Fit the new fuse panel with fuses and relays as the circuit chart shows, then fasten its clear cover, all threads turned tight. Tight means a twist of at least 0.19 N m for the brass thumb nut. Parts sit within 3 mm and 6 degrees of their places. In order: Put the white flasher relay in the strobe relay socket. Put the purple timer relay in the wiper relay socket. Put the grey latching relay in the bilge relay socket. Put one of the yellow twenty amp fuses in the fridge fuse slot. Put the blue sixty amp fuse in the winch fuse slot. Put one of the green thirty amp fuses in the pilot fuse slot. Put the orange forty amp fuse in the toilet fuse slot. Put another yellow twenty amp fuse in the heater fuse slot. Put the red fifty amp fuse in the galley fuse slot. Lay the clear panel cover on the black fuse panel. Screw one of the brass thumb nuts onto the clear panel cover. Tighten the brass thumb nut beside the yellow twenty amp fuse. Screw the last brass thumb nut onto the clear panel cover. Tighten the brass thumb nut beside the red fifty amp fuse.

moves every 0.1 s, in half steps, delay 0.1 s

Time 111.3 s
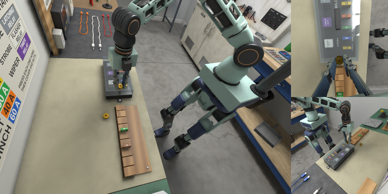C550 R495617360499600500593501537022e557520415

R500504500504594500500
R502504500504594499500
R502504500502592500500
R502504500502592500500
R502504500502592498500
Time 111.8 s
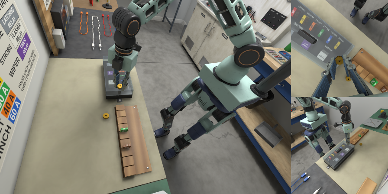C550 R495617360499600500588501453022e560512408

R502504500502594500500
R504504499502592500500
R504504499502594498500
R504504499502594498500
R504504499502594500500
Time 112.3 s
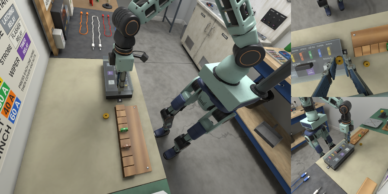C550 R495617360499600500521500402022e562507400

R504502497502592500500
R504504497502592498500
R504504497502594498500
R502504496502594498500
R503504494502592498500
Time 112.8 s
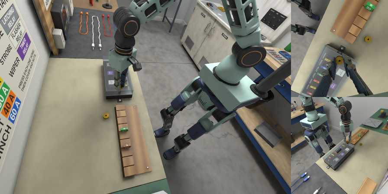C550 R495617360499600500439499420022e564502392

R503504494502592498500
R503504494502594498500
R503502494502594498500
R503504494502592498500
R501504494502594500500
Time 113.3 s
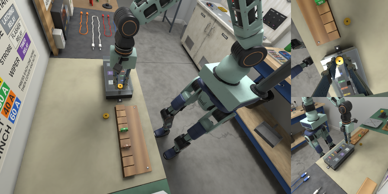C550 R495617360499600501400499494022e565500383

R501504494502584500500
R501504494500568500500
R501504494500544500500
hold
hold
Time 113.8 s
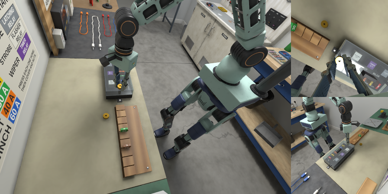C550 R495617360499600501414499552022e567499377

R500500500
hold
hold
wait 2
R500500498500500500516
hold
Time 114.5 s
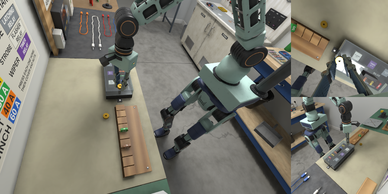C550 R495617360499600501414499552022e567499377

hold
hold
R500502500500494500500
R502502498500480500500
R502502498500454498500
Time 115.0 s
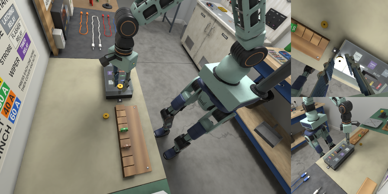C550 R495617360499600501414499550038e567499377

R502500500500422498500
R500502500498404500500
R500500500498396500500e492504535
R500500500498394500500
R500500500498396500500
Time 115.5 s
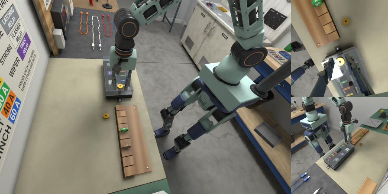C550 R496618360499600501402500481038e565500382

R502500500498396498500
R500500500500396498500e492512533
R498500500498394500500
R500500502498394500500
R500500500498394500500
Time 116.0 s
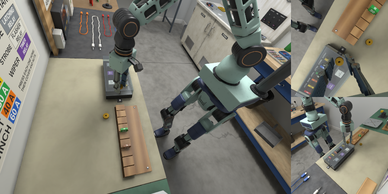C550 R496618360500600501462501408038e563503391

R500500498498396500500
R500500500500396500500e490518533
R500500502500396498500
R500500502498396498500
R500500500498394500500
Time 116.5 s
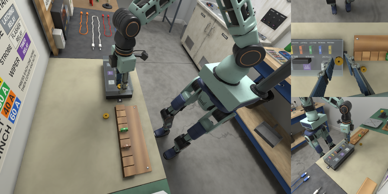C550 R496617360499600501556501417038e562507399

R500500500498394500500
R500500500500396500500e490524529
R500500500500396500500
R502500500498394498500
R500500500498394498500
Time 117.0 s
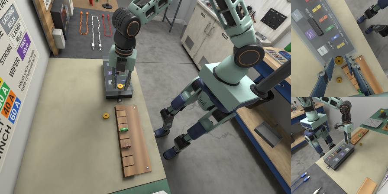C550 R496618360499600501600501502038e560512407

R498502500498394500500e491526527
R500500500498394500500
R500500500500394500500
R500500500500392500500e493528521
R500500500498394500500
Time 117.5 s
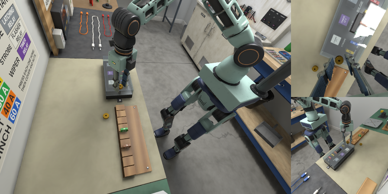C550 R496617360500600501553499585038e558518413

R500500502498404500500
R500500500500426500500
R500500498500452500500
hold
R500500500500496500500
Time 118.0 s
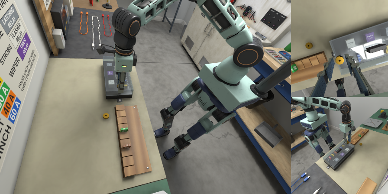C550 R496617360499600501479499598038e557523417

hold
R500500500500500500461
hold
hold
hold
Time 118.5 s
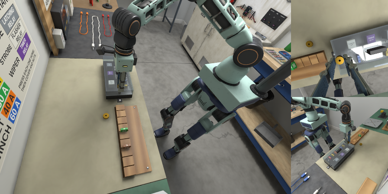C550 R496617360499600501477499597024e557523417

hold
hold
hold
hold
R500500498500516500500e498504502
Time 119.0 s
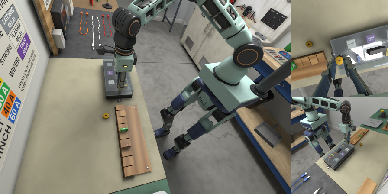C550 R496617360499600501477499597022e557523417

R500500498500548500500
R500500498500578500500
R500500498502596500500
R500500498502604500500e506478481
R500500500502606500500
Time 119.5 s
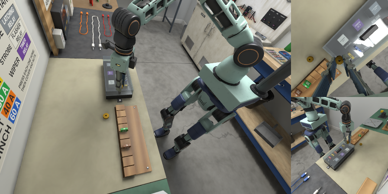C550 R496617360499600501537500593022e557520415

R500500500502606500500
R502500500502608500500
R502500500502608500500e505476474
R502500500502608500500
R502500500502608500500
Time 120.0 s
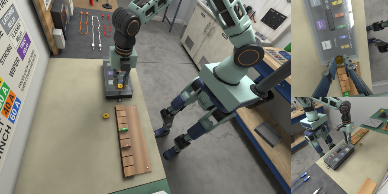C550 R495617360499600500598501520022e559514410

R502502500504608499500e506480470
R502502500504606499500
R504502500502606498500
R504502499502604500500
R504502499502606500500e508484469
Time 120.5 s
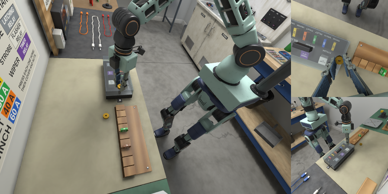C550 R495617360499600500569501428022e561508402

R504502499502608498500
R504502499502608498500
R504502499502606500500
R504502497502606498500e506488468
R504502497502606498500
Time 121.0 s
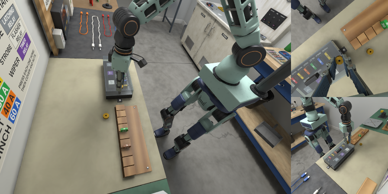C550 R495617360499600500476500403022e563503393

R504502497502606498500
R504502497502606498500e506492467
R504502497502604498500
R505502495502606498500
R505502495504608499500e506498467
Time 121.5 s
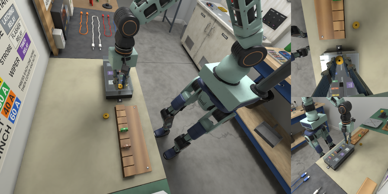C550 R495617360499600500405499468022e565500385

R505502495502606498500
R503502494502606498500
R503502494502594498500
R503502494500576500500
R503502494500548500500
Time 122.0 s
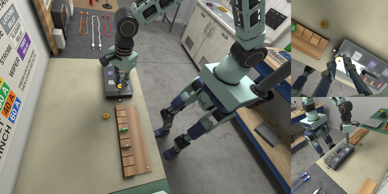C550 R495617360499600501418499558022e567499376

R503502494500522500500
hold
hold
R500500500500500500500
hold
hold
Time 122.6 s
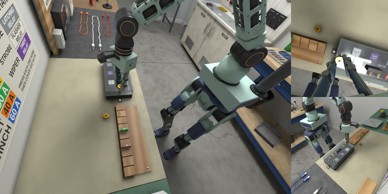C550 R496617360499600501429499571022e567499374

hold
R500500498500498500516
hold
hold
hold
hold
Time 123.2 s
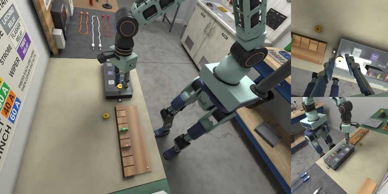C550 R496617360499600501429499570038e567499374

R500502500500488500500
R502504498500472500500
R502504498500444498500
R500502498500416498500
R500502500498398500500
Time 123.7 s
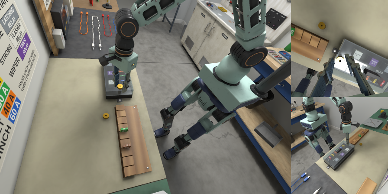C550 R496618360500600501415499553038e567499376

R500502498498394500500e491504537
R500502500498396498500
R500502500498396498500
R500502500498394498500
R502502500498394500500
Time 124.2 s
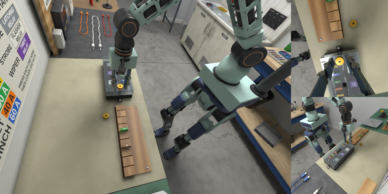C550 R496618360499600501409500459038e565501384

R500502500498394500500e492512535
R502502500500394498500
R500502500500394498500
R500502500498394498500
R498500500498396500500e490516535
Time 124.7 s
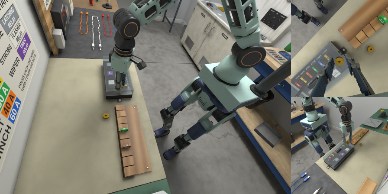C550 R496618360500600501485501401038e563503392

R498500500498394500500
R500500500498396498500
R500500500498394500500
R500502502498394500500e492520533
R500500500500394500500
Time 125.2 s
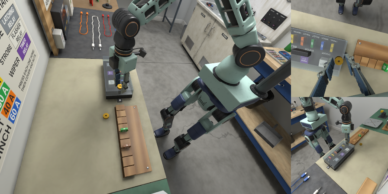C550 R496618360500600501574501433038e561507401

R500500500500396500500
R500500498498394498500e490526531
R500502500498394498500
R498502502498394500500
R500500500500394500500
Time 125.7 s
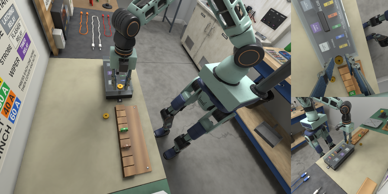C550 R496618360500600501597500525038e559514409

R502500500500396500500e491528525
R500500500498394500500
R500500502498394498500
R500500500500412500500
R500500498500434500500
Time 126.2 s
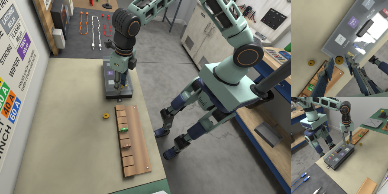C550 R496618360500600501531499595038e557520415

R500502500500460500500
R498500500500484500500
R500500500
R500500500500502500461
hold
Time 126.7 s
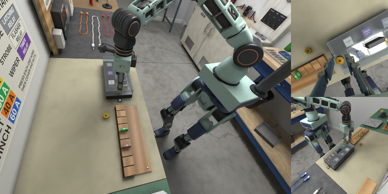C550 R496618360499600501498499600038e557522416

R500500500500500500500
hold
hold
hold
R500500500500502500500
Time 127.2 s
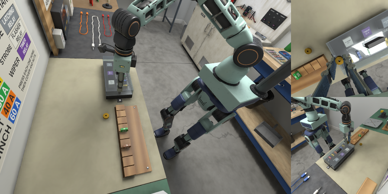C550 R496618360499600501499499600023e557522416

R500500500500526500500e500500500
R500500498500560500500
R500500498500588500500
R500500498502602500500e506476481
R500500498502608500500
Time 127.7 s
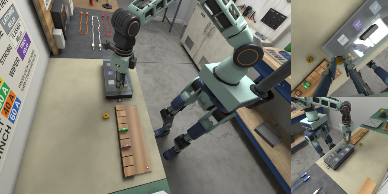C550 R496618360500600501537500593022e557520414

R502500500502608500500
R502500500502610500500e509474475
R502500500502610500500
R502500500504612500500
R502500498504610500500e506478470
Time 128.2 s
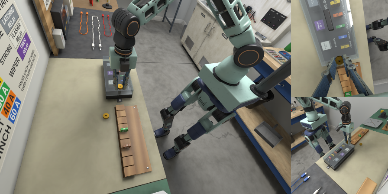C550 R495618360499600500599501516022e559513408

R502500498502610500500
R504500500502612500500
R504500499502612500500
R504500499502612500500
R504500499502610500500e508484469
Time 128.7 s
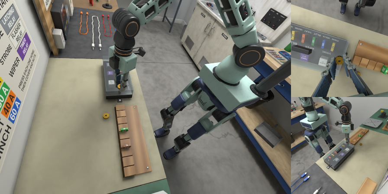C550 R495618360499600500564501423022e561507400

R504500499502608498500
R504500499502610498500
R504500497502610498500
R504500497502610498500e506490467
R504500497502610498500
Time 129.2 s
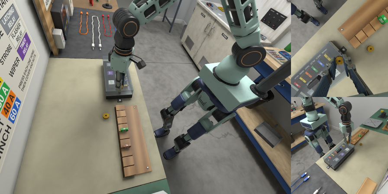C550 R495618360499600500466500406022e564503391

R504500497502612498500
R504500497504612499500
R505502495502610498500e506496467
R505502495502612498500
R503502494502610498500
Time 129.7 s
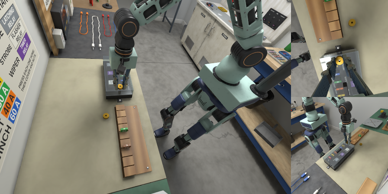C550 R495618360499600500402499482022e566500382

R503502494502608498500
R503502494502594500500e503498474
R503502494502572500500
R503502494500542500500
R502502496500516498500
